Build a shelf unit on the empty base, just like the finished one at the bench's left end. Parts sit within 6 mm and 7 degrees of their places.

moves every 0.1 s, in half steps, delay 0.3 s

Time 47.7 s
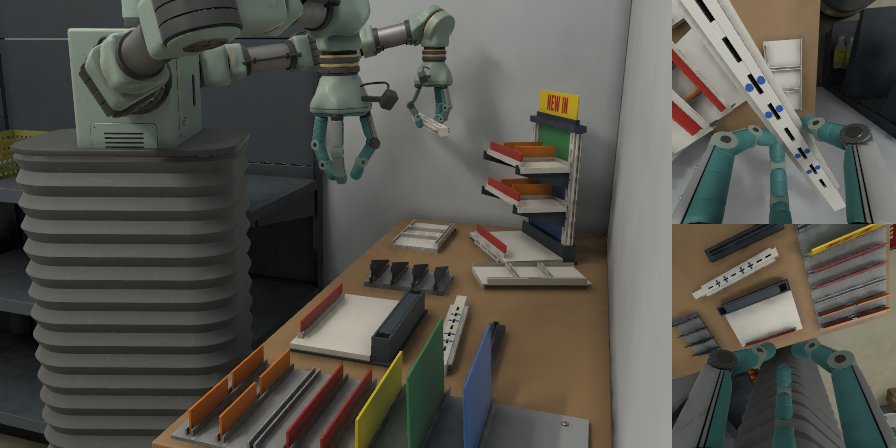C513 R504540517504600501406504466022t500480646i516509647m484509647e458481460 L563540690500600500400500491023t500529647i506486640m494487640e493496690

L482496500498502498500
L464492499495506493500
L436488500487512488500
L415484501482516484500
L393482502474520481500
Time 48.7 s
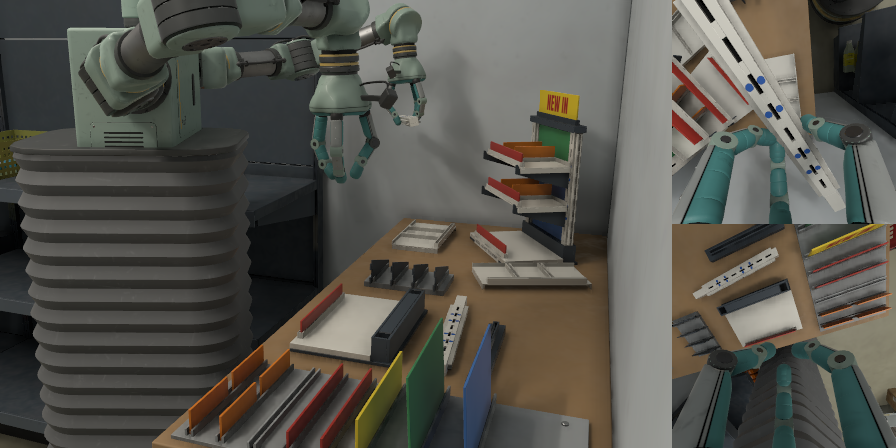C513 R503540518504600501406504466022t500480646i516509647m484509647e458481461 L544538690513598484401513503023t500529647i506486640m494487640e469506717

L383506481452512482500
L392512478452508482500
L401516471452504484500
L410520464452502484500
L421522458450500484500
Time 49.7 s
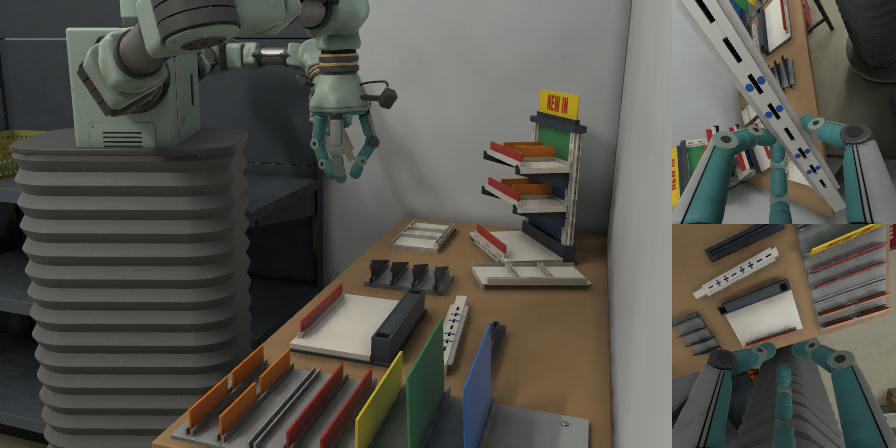C513 R503540518504600501406504466022t500480646i516509647m484509647e459481461 L502542678531562428409541497023t500529647i506486640m494487640e414496735

L473532426451490486500
L480530417451490486500
L492530406453490488500
L501528393453488488500
L513524381455488492500
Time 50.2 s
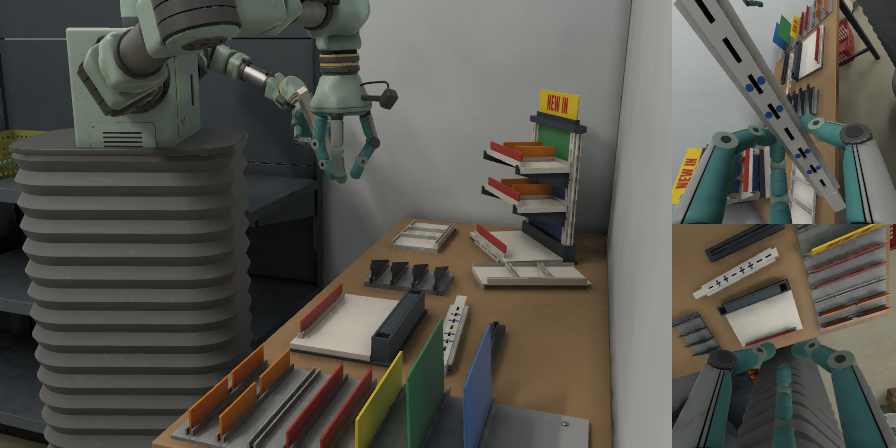C513 R503540518504600501406504466022t500480646i516509647m484509647e459481461 L495548665541530414415546476023t500529647i506486640m494487640e412499736

L523522370457486492500
L533520365462484497500
L540516362466482500500e607632455
L546514363471480504500
L552510363475480507500
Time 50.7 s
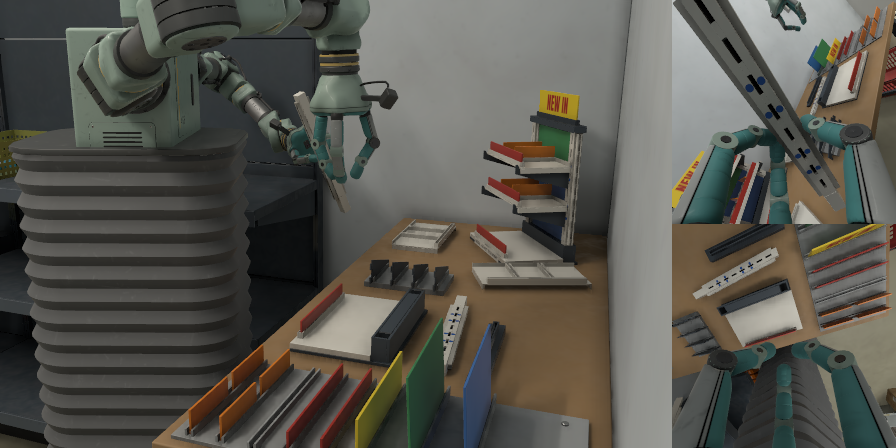C513 R504540518504600501406504466022t500480646i516509647m484509647e459481461 L496553644548501412420541456023t500529647i506486640m494487640e424514735

L556508364480478512500
L560506364482478514500e588630396
L561504367486476516500
L565504369490476517500
L567504369494474519500
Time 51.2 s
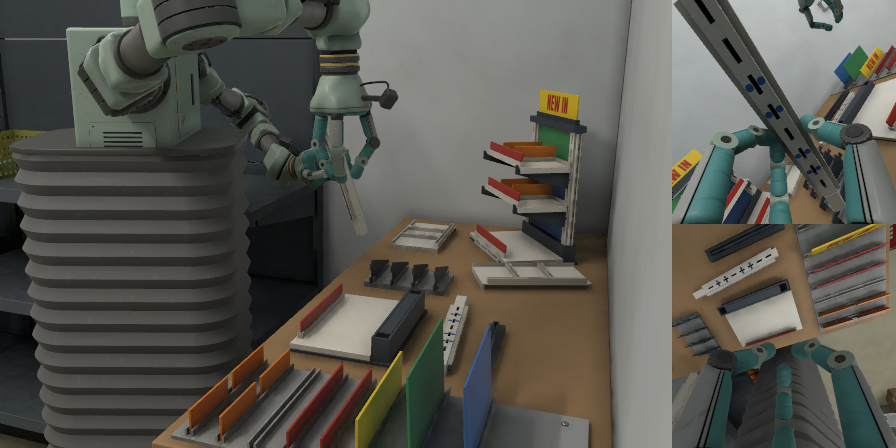C513 R504540518504600501406504466022t500480646i516509647m484509647e459481461 L507556616560484421426528439023t500529647i506486640m494487640e443542723

L569506370495472522500
L569506370497472524500
L571506372499472526500
L570504378499472526500
L567502384499472524500
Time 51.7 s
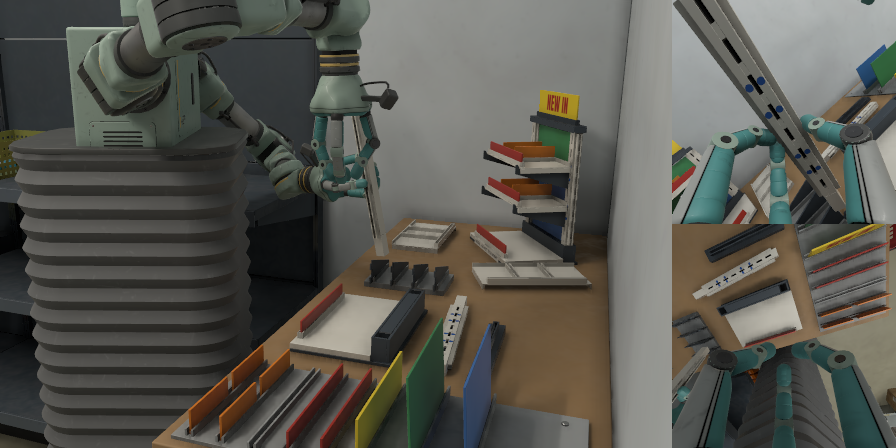C513 R504540517504600501406504466022t500480646i516509647m484509647e459481461 L522558586575488435436512424023t500529647i506486640m494487640e467565690

L557500404499476520500
L543498431498480514500
L527496461499486508500
hold
hold
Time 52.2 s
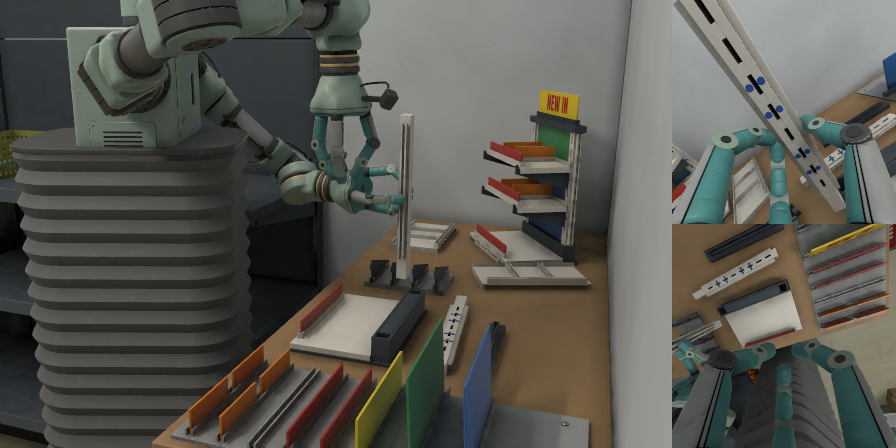C513 R504540517504600501406504466022t500480646i516509647m484509647e458481461 L534561563586501449449503414023t500529647i506486640m494487640e477569663

L499496504500500500500
hold
hold
L498496502
hold
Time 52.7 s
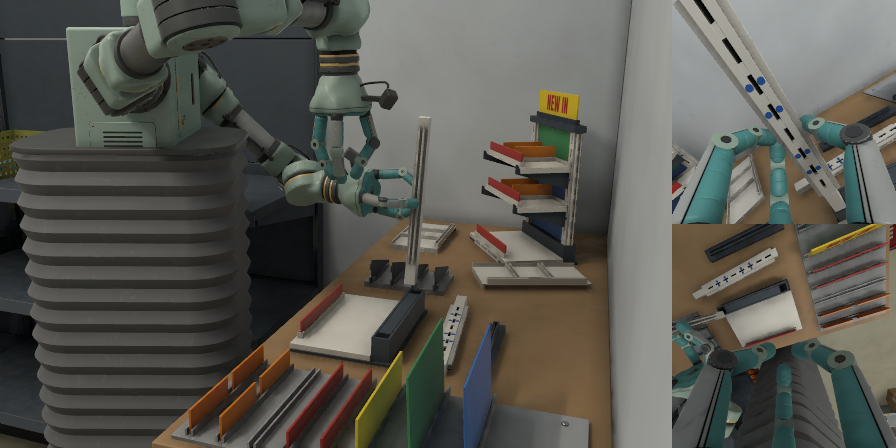C513 R504540517504600501406504466022t500480646i516509647m484509647e459481461 L538561558589504454454501411023t500529647i506486640m494487640e479569655

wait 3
L498496504
L499494504
hold
hold
L498496504
hold
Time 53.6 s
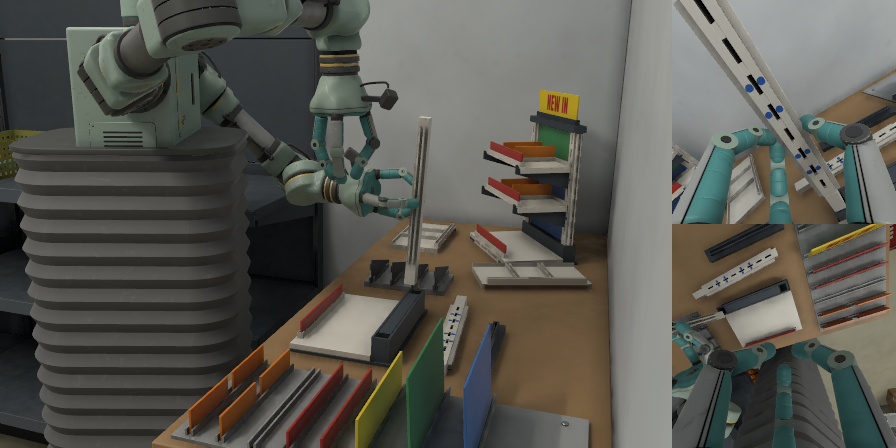C513 R504540517504600501406504466022t500480646i516509647m484509647e459481461 L538561559589504454454501411023t500529647i506486640m494487640e479569655

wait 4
L498498500497498494500
L496500499493498489500
L496510499
L496518501
L496524501
